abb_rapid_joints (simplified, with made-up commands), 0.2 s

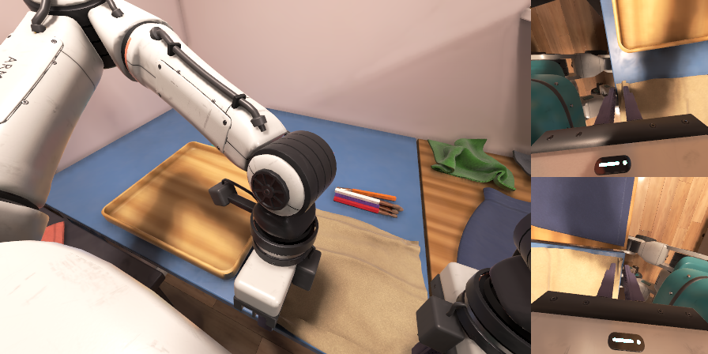R joints 104 33 -97 131 107 -83 -1, 264 -97 17, -14 -2 -99, -98 -12 14, 19. L joints 116 32 -109 136 112 -70 13, 240 98 16, -14 -2 -99, 98 12 -14, 19. Torso joints 202. Base. Head 32 42. Camera 141 44 398, 63 39 -67, 53 -85 0
T_ROB_R: MoveAbsJ [103.8,32.5,-97.3,130.7,107.0,-82.7,-1.2], v10, fine, tool0;
T_ROB_R: g_MoveTo 18.9;
T_ROB_L: MoveAbsJ [116.5,31.7,-108.5,135.8,111.7,-69.8,12.6], v10, fine, tool0;
T_ROB_L: g_MoveTo 18.9;
Set_torso [201.8];
Set_base [0.0,0.0,0.0];
Set_head [32.0,42.0];

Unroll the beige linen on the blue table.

T_ROB_R: MoveAbsJ [104.3,32.7,-96.8,131.4,107.6,-82.8,-0.5], v30, fine, tool0;
T_ROB_R: g_MoveTo 21.9;
T_ROB_L: MoveAbsJ [117.0,31.5,-107.8,136.4,112.4,-69.8,13.4], v30, fine, tool0;
T_ROB_L: g_MoveTo 21.8;
Set_head [32.1,42.0];
